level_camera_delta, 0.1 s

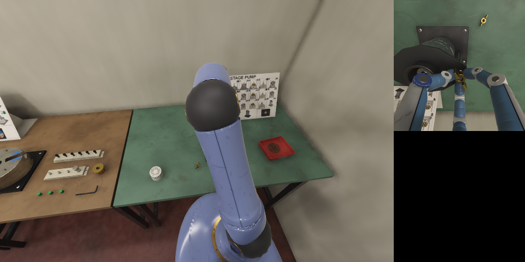R 75 528 513, 0 100 0, -93 0 37, 13, tips 0 -13 146, 14 8 146, -12 7 145. Base. Head -9 49. Camera 1617, 0 75 66, 100 0 0

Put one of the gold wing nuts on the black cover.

R500501500500500500487t500506497i489494494m509497496 B500500500
